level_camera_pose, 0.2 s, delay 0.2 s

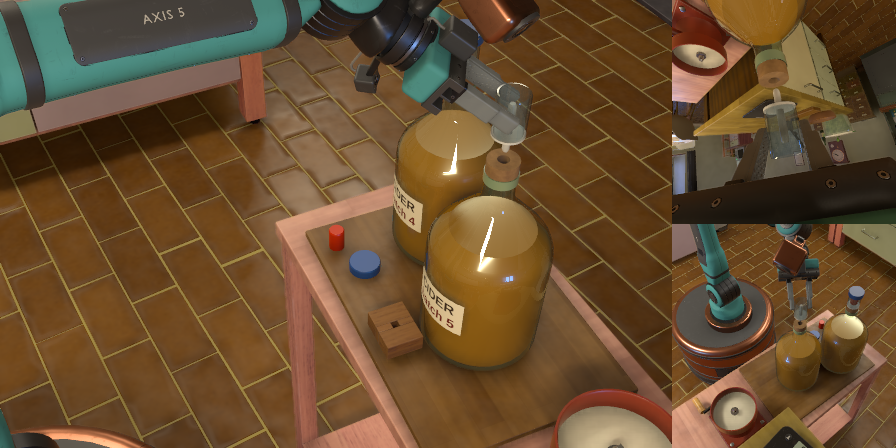R 178 585 769, 81 57 -12, 15 0 99, 37. Camera 975, -1 70 71, 100 1 0
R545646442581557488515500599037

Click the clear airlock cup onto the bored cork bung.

R545650442581557488515500599025
